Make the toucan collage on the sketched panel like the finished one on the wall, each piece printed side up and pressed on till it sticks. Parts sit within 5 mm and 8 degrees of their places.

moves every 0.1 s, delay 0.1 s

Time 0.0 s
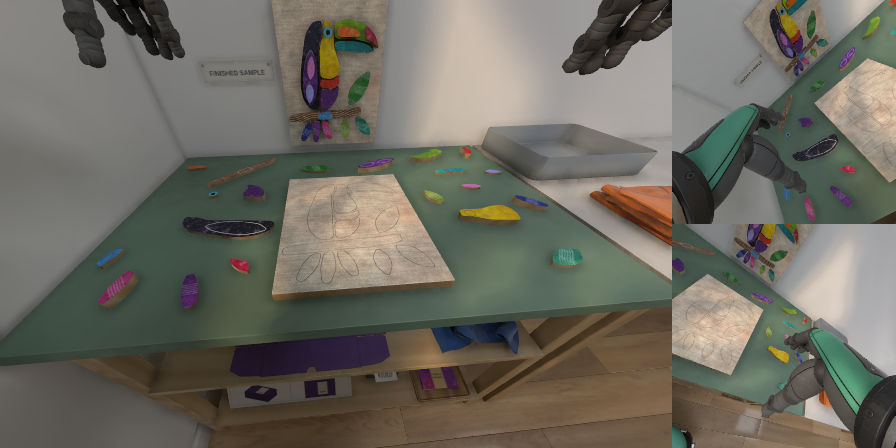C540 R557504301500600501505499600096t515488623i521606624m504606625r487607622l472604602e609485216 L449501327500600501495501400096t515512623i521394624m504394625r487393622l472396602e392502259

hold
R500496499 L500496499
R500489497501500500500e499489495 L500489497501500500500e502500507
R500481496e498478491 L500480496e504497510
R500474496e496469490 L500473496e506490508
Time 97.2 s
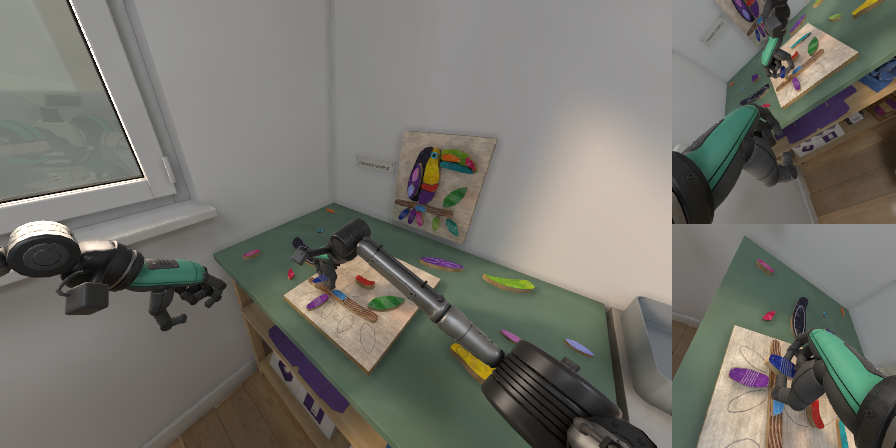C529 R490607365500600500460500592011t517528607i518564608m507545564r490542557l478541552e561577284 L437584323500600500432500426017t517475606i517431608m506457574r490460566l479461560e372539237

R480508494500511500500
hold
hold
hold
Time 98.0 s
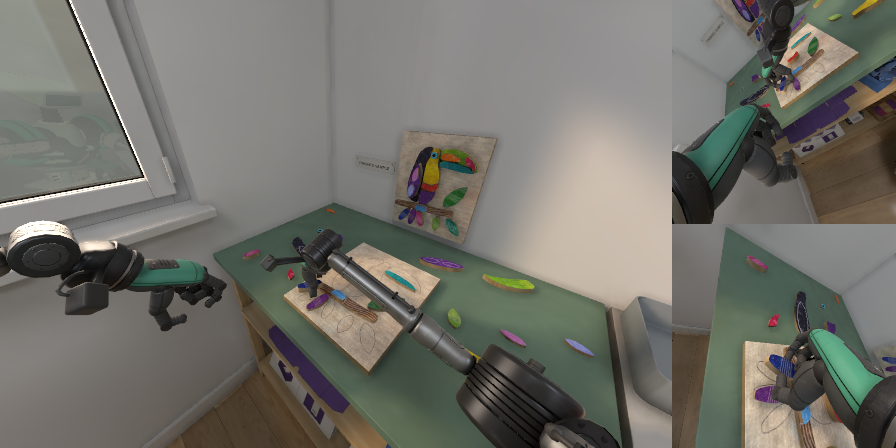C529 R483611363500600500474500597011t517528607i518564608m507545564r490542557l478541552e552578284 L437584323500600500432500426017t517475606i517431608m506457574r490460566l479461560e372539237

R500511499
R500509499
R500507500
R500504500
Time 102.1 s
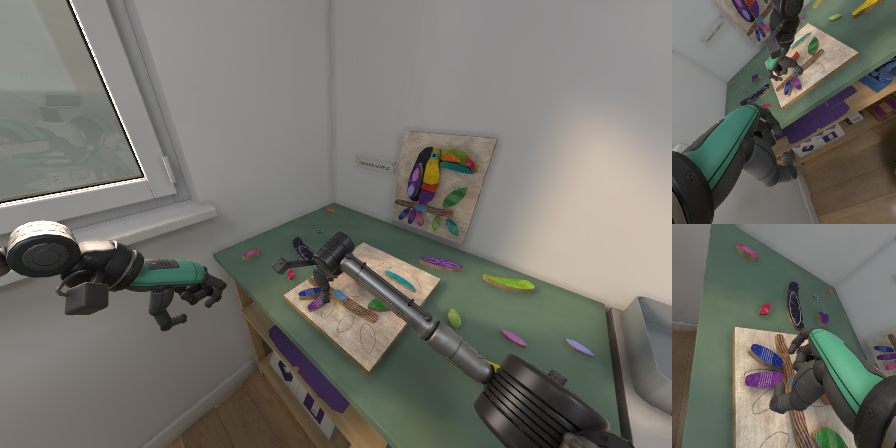C529 R493610363502600500479500598031t516516607i516580608m507544574r490540566l479539560e558581282 L437584323500600500432500426017t517475606i517431608m506457574r490460566l479461560e372539237

R556499527501506497500e523494501
R558500525501506497500e523494500
R559501523500506497500
R559500520501505497500
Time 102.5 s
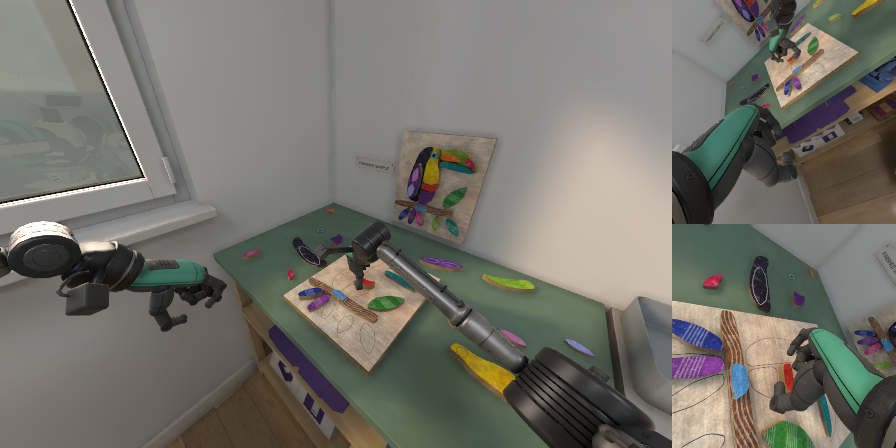C529 R516611373506600501487500599029t516516607i516577608m507544574r490540566l479539560e567578283 L437585323500600500432500426017t517475606i517431608m506457574r490460566l479461560e372539237

R560501517501505497500
R562501515501506496500
R562500514500506496500
R562501511500506497500
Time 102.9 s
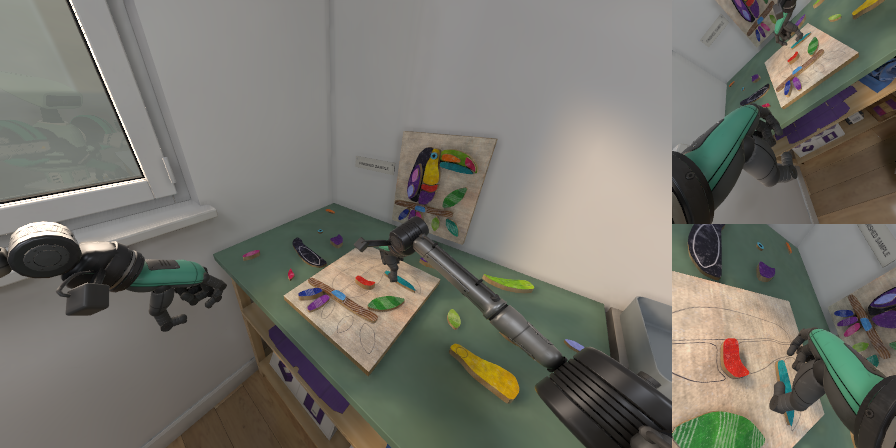C529 R542611380511599501495500600029t516516607i516577608m507544574r490540566l479539560e576576281 L437585323500600500432500426017t517475606i517431608m506457574r490460566l479461560e372539237

R562501508500505497500e523493494
R563502505500505497500e523493493
R563501503500506497500e521493493
R563501500500506497500
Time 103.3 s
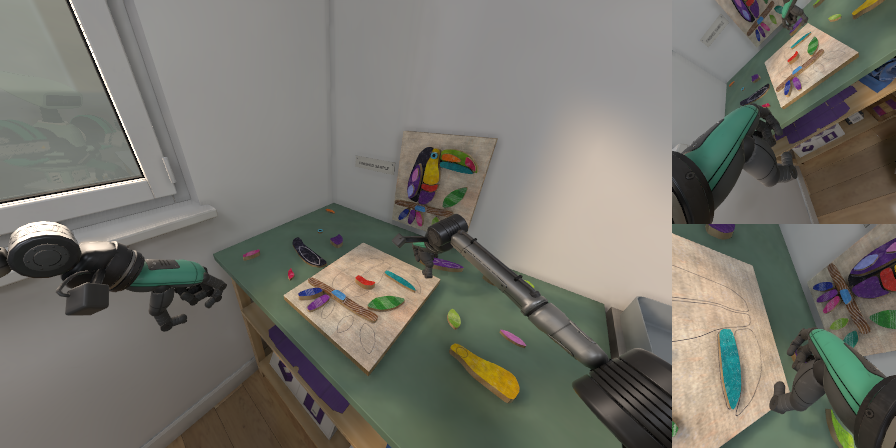C529 R568612383515599499502500600029t516516607i516577608m507544574r490540566l479539560e585573279 L437585323500600500432500426017t517475606i517431608m506457574r490460566l479461560e372539237

R562501498500505496500
R562501496500505496500
R563502494500505497500
R562501491500506497500
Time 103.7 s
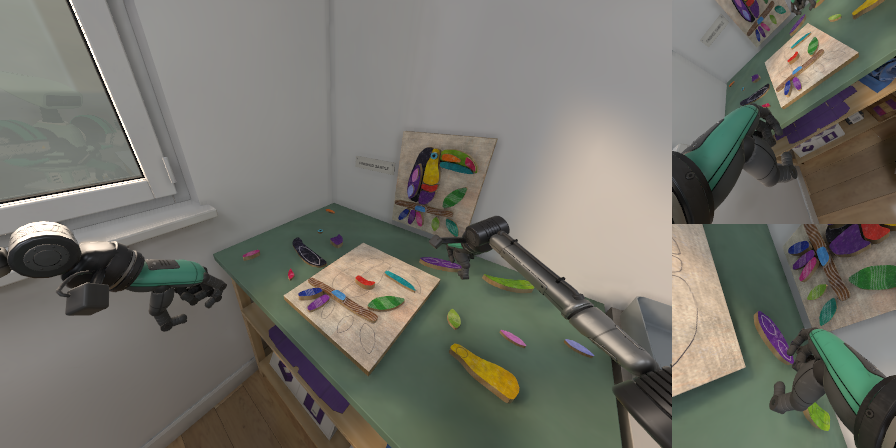C529 R594612382520598498510500599029t516516607i516577608m507544574r490540566l479539560e593571276 L437585323500600500432500426017t517475606i517431608m506457574r490460566l479461560e372539237

R560501489500506497500
R555501488500505497500
R550501487500504497500
R541500488500503497500
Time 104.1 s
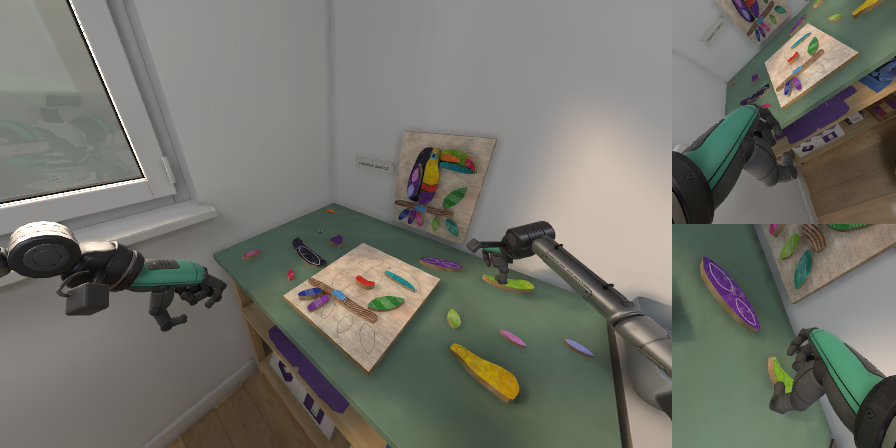C529 R616613378523597496517500599029t516516607i516577608m507544574r490540566l479539560e600569272 L437585323500600500432500426017t517475606i517431608m506457574r490460566l479461560e372539237

R532500490500503498500
R520501494
R509501497
hold
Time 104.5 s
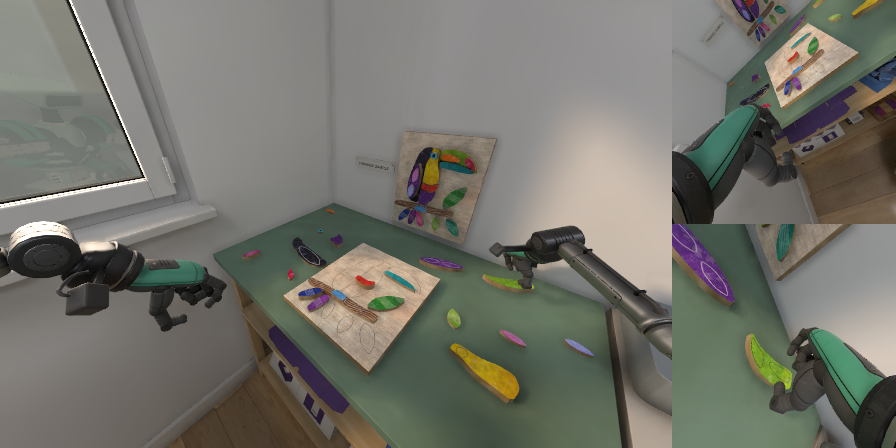C529 R631613374525597495521500598029t516516607i516577608m507544574r490540566l479539560e603568269 L437585323500600500432500426017t517475606i517431608m506457574r490460566l479461560e372539237

R499499500
hold
hold
R500508500
R500516500500501499500e499501501
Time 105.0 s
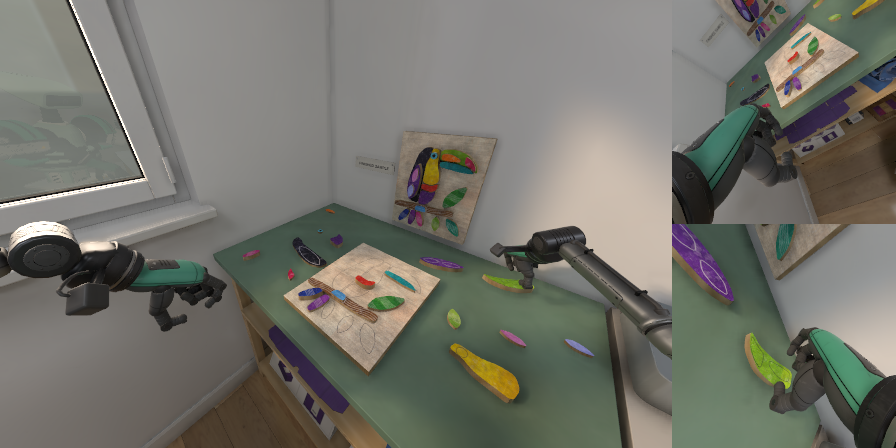C529 R631613374525597495521500598029t516516607i516577608m507544574r490540566l479539560e603568268 L437585323500600500432500426017t517475606i517431608m506457574r490460566l479461560e372539237

R500518500
R501514500
R500512499
R500508499
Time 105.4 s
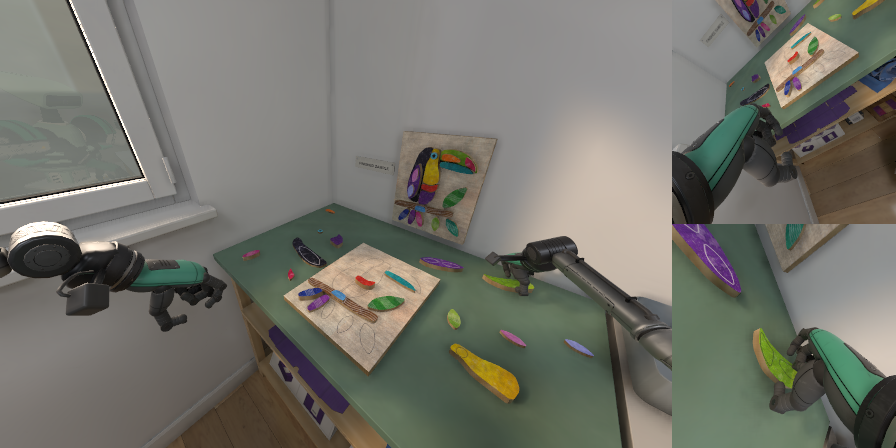C529 R631620374526596494522500598029t516516607i516577608m507544574r490540566l479539560e603569269 L437585323500600500432500426017t517475606i517431608m506457574r490460566l479461560e372539237

hold
R500501500
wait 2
Rt500502499i500497500
Rt501508499i501492500
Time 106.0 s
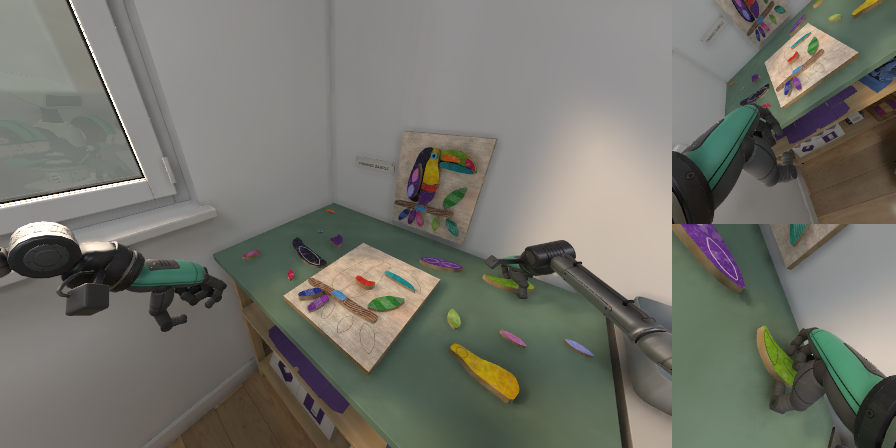C529 R631622373526596495522500598029t516517607i516577608m507544574r490540566l479539560e602570269 L437585323500600500432500426017t517475606i517431608m506457574r490460566l479461560e372539237

Rt501513499i501488500
Rt500502500i500499500
Rt500501499i500499498m500500497r500500498l500500498
Rr500500497l501500497
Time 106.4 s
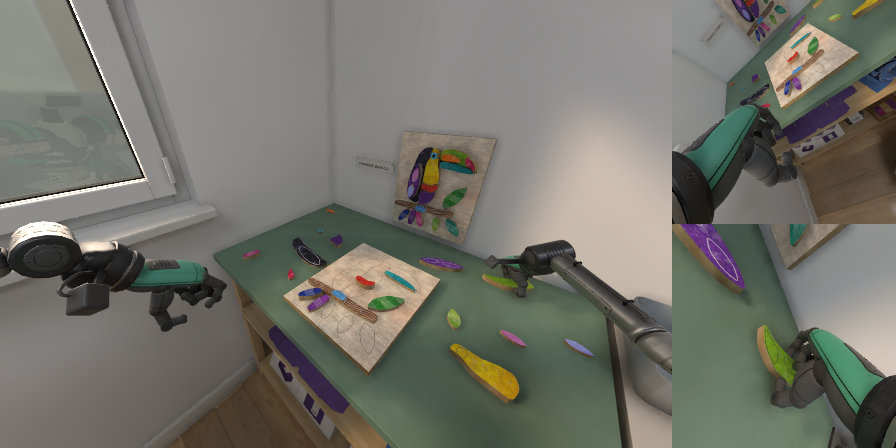C529 R631622374526596495522500598021t516522607i517572608m507544574r490540566l479539560e602570269 L437585323500600500432500426017t517475606i517431608m506457574r490460566l479461560e372539237

Rt501503499i501496499m500500497
Rt500504500m500500497r500500497l501501497
Rm500500497r500500497
Rt500504499i500496499m500500497l500500498
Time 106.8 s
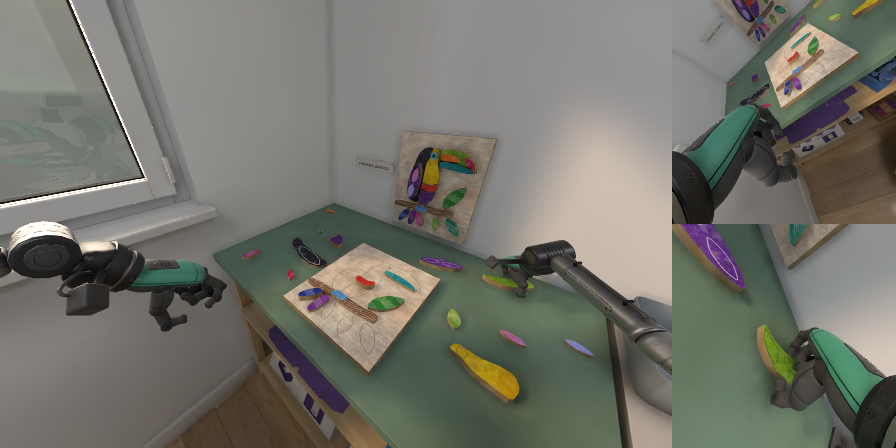C529 R631622373526596495522500598020t517523606i517571607m507544570r491540562l479540556e602570269 L437585323500600500432500426017t517475606i517431608m506457574r490460566l479461560e372539237

R500498500m500500497r499500497l500500498
R500493500m500500497
R500486499500498500500
R502480492500489501500m500501498r500501499l500501499
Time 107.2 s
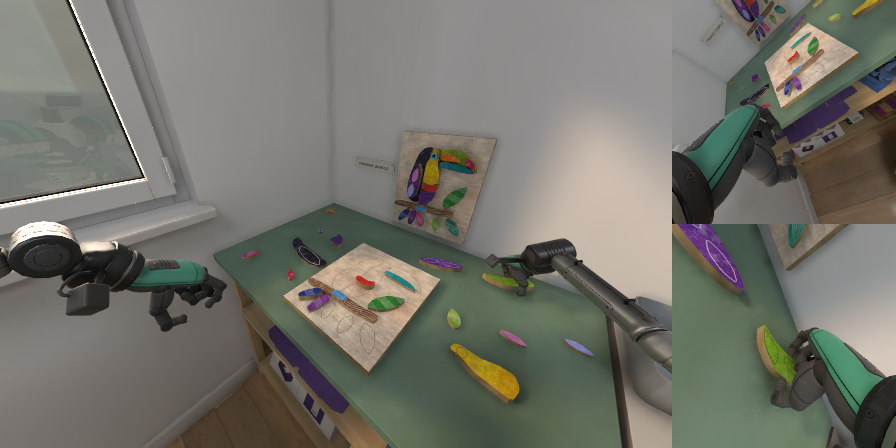C529 R631620373526596495521500598020t516523606i517571607m507544566r490540559l479540553e602570269 L437585323500600500432500426017t517475606i517431608m506457574r490460566l479461560e372539237

R504477483499478500500
R506478474500467500500
R506481468500461501500r500501499
R506483464500458501500
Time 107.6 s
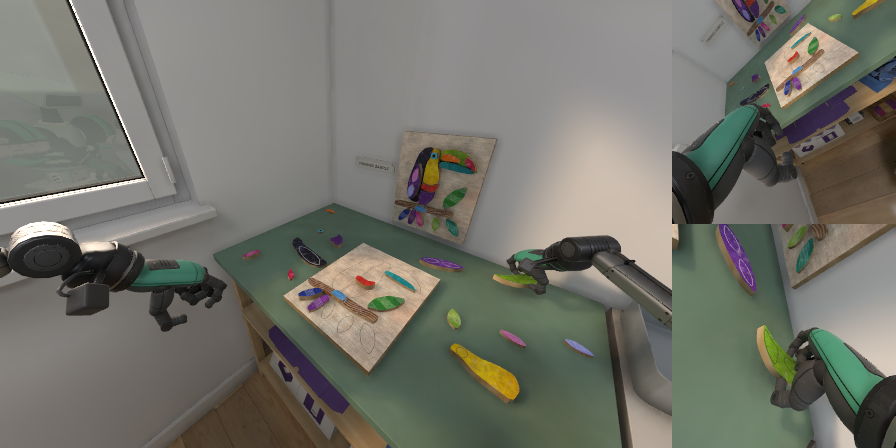C529 R632612366526596503487500599020t516523606i517571607m507545564r490541558l478541553e610568260 L437585323500600500432500426017t517475606i517431608m506457574r490460566l479461560e372539237

R505483461500457501500
R504483459500458501500
R504484460500462501500
R503485466500471501500
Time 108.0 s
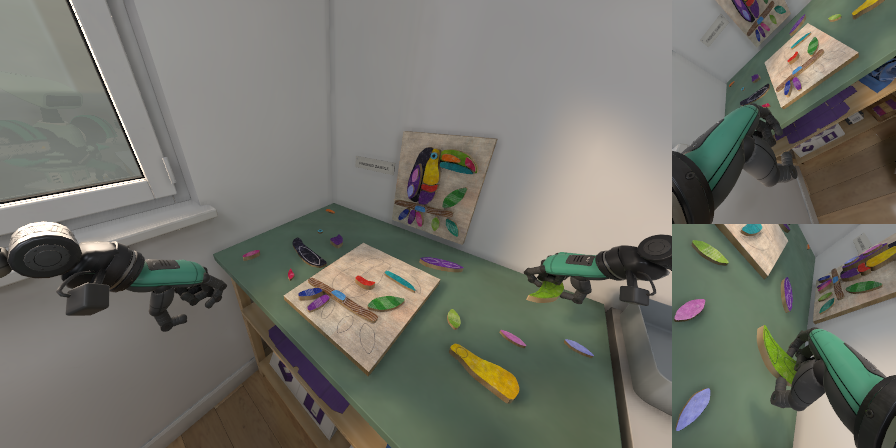C529 R634605351520596517434501575020t516523606i517571607m507545564r490542558l478541553e619564248 L437585323500600500432500426017t517475606i517431608m506457574r490460566l479461560e372539237

R503487473500482501500
R502492485499491501500
R500497494
hold
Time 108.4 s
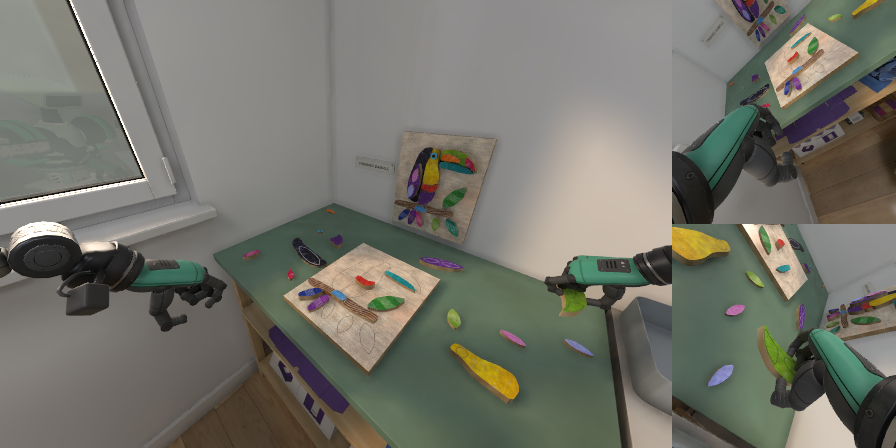C529 R635601342515597521419500558020t516523606i517571607m507545564r490542558l478541553e621561243 L437585323500600500432500426017t517475606i517431608m506457574r490460566l479461560e372539237

hold
B501501501
B504504511
B510510528
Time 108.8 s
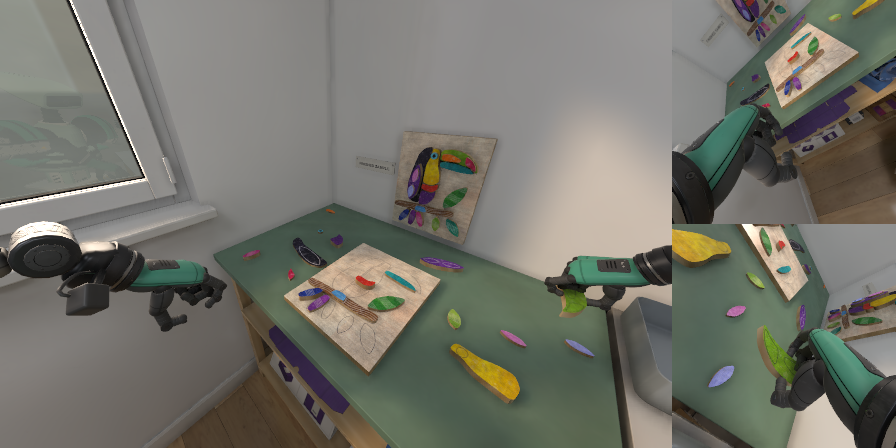C529 R635601342515597521419500558020t516523606i517571607m507545564r490542558l478541553e621561243 L437585323500600500432500426017t517475606i517431608m506457574r490460566l479461560e371539237

B517517546
B522522557
B523524561
B521522557
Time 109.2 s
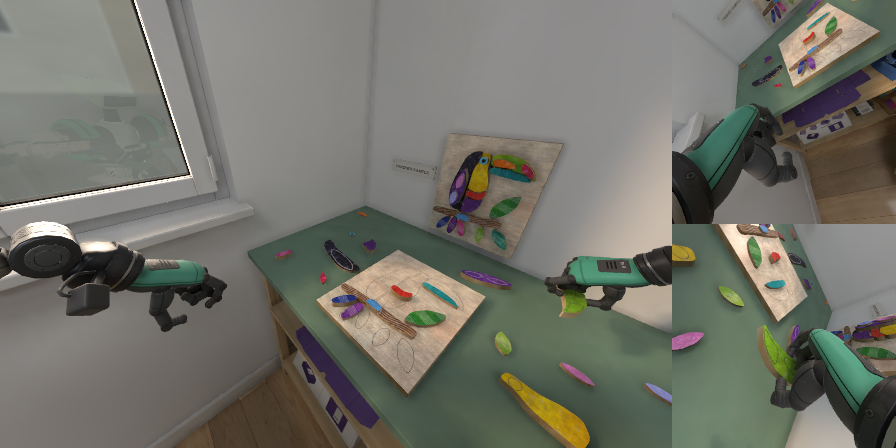C529 R635601342515597521419500558020t516523606i517571607m507545564r490542558l478541553e623561239 L437585323500600500432500426017t517475606i517431608m506457574r490460566l479461560e373539238

B516517546
B510510528
B505504514
B508504517
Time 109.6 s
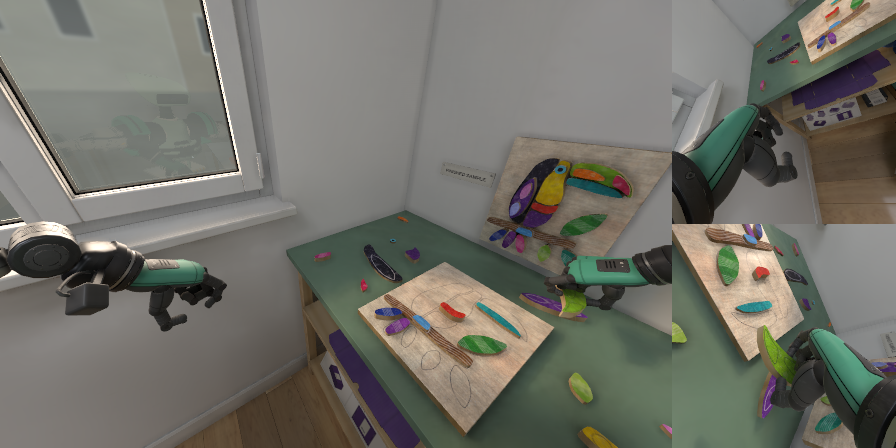C529 R635601342515597520419501558020t516523606i517571607m507545564r490542558l478541553e622561242 L437585323500600500432500426017t517475606i517431608m506457574r490460566l479461560e372539236

B515508534
B524514552
B528517561
B529517562
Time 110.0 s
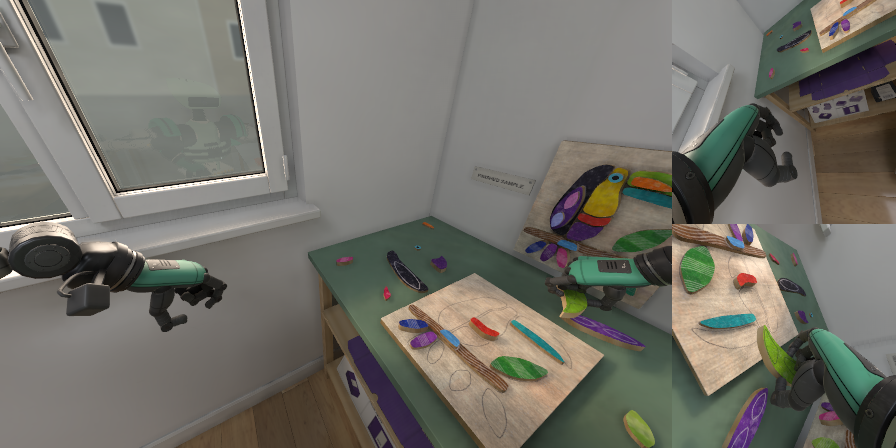C529 R634601342514597521419500558020t516523606i517571607m507545564r490542558l478541553e622561239 L437584323499600500432500426017t517475606i517431608m506457574r490460566l479461560e372539239

B525514554
B518510539
B508505519
R502499497
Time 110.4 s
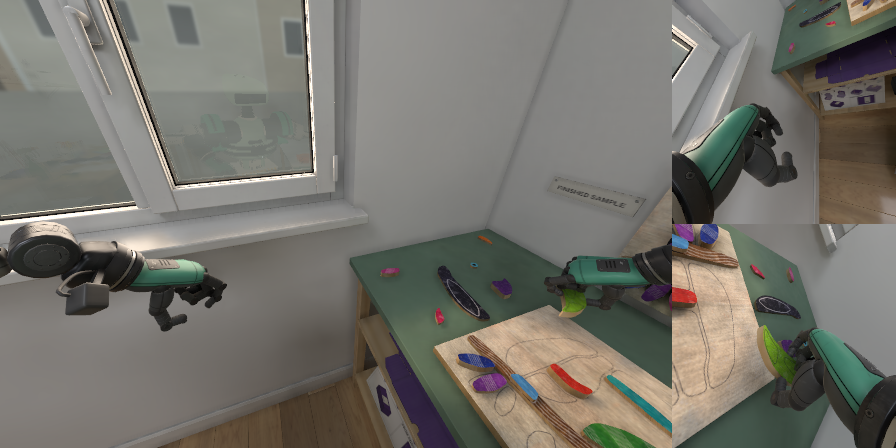C529 R635601342515597520419501558020t516523606i517571607m507545564r490542558l478541553e622561241 L437585322500600500432500426017t517475606i517431608m506457574r490460566l479461560e372539236

hold
R501499498501500500500
R500500501
hold
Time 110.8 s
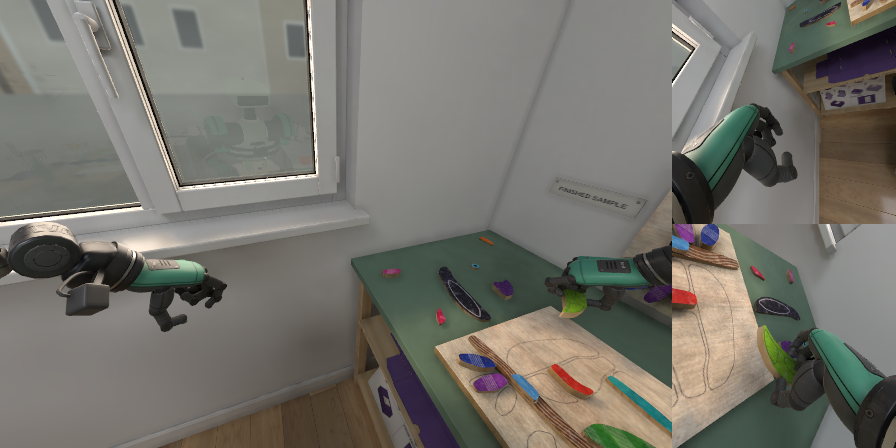C529 R635601342515597521419500558020t516523606i517571607m507545564r490542558l478541553e621561243 L437585323500600500432500426017t517475606i517431608m506457574r490460566l479461560e371539237

hold
hold
hold
R502502488500498500500
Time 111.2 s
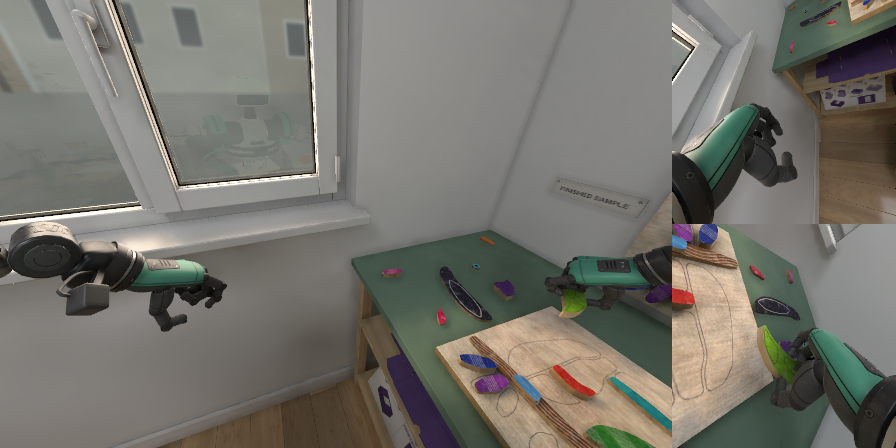C529 R635601342515597521419500558020t516523606i517571607m507545564r490542558l478541553e621561243 L437585323500600500432500426017t517475606i517431608m506457574r490460566l479461560e372539237

R503505475500494500500
R505507462500483500500
R507508453500472500500
R509510448500464500500
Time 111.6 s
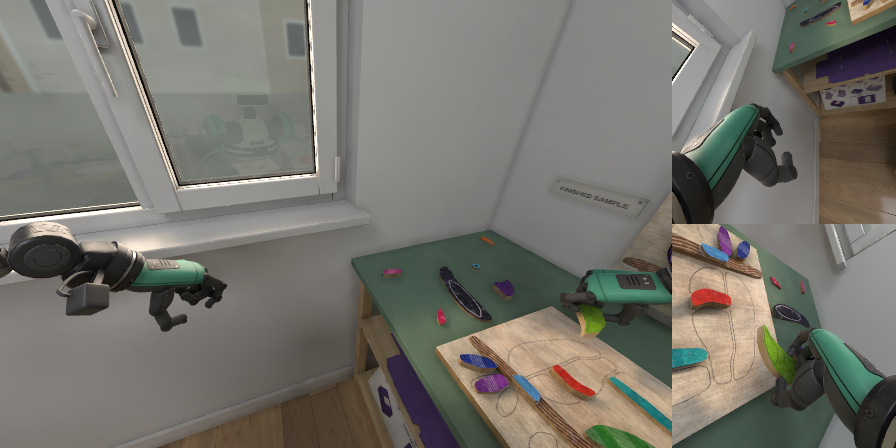C529 R636603331512596523410501544020t516523606i517571607m507545564r490542558l478541553e624559236 L437585323500600500432500426017t517475606i517431608m506457574r490460566l479461560e372539237

R509511445500461501500
R508510448500465501500
R507509454499471501500
R506507462499482500500e506475487
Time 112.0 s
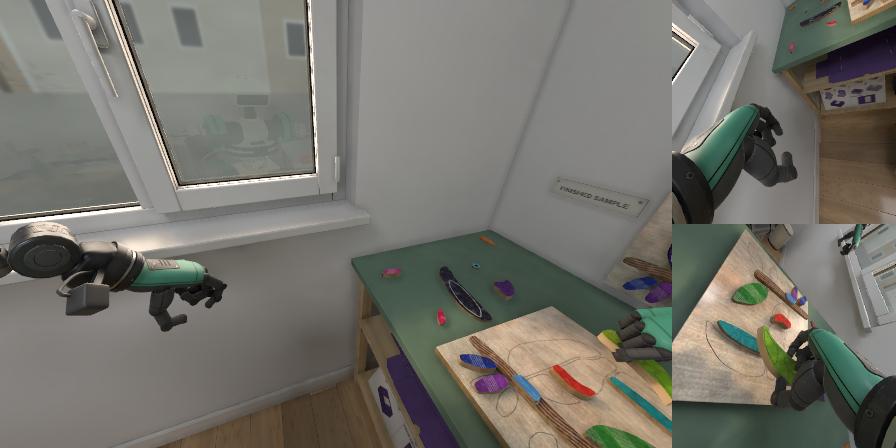C529 R639607309499596527400501496020t516523606i517571607m507545564r490542558l478541553e626555229 L437585323500600500432500426017t517475606i517431608m506457574r490460566l479461560e371539237

R504505471
R501503484e504458496
Re500485501
hold
